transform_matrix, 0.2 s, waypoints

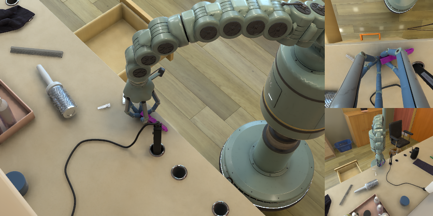R 611 82 914, 0 0 -100, 34 94 0, 7, tips 0 -3 191, 18 -6 192, 12 17 191, -3 4 191, -8 -3 192. Camera 639 847 2222, -7 -51 -86, -100 10 2
matrix: -0.941 0.338 -0.002 0.611 0.338 0.941 0.003 0.082 0.003 0.002 -1.000 0.914; gripper: 0.007; thumb: 0.000 -0.003 0.191; index: 0.018 -0.006 0.192; middle: 0.012 0.017 0.191; ring: -0.003 0.004 0.191; little: -0.008 -0.003 0.192

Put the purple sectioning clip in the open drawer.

matrix: -0.941 0.337 -0.001 0.612 0.337 0.941 0.004 0.076 0.002 0.004 -1.000 0.934; gripper: 0.003; thumb: 0.000 0.009 0.186; index: 0.001 0.000 0.185; middle: 0.001 0.002 0.185; ring: 0.007 -0.010 0.183; little: 0.009 0.003 0.184
